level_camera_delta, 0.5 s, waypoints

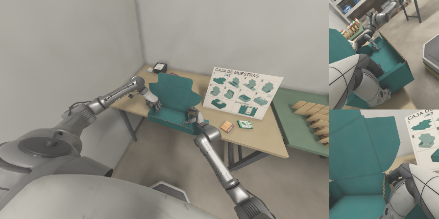R 151 623 479, -71 54 46, 40 -22 89, 102, tips 9 -8 133, 25 110 136, 7 111 135, -11 111 132. L -84 612 521, 0 100 0, -93 0 36, 17, tips 17 -38 132, 24 -71 135, 6 -71 135, -11 -75 131. Base. Camera 1438, 0 76 65, 100 0 0

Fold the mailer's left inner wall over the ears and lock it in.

R499508501503500498486t501503501i500497501m500500499r500501500 L500499501500500500483t500485495i500511497m500507499r500504500 B500500500
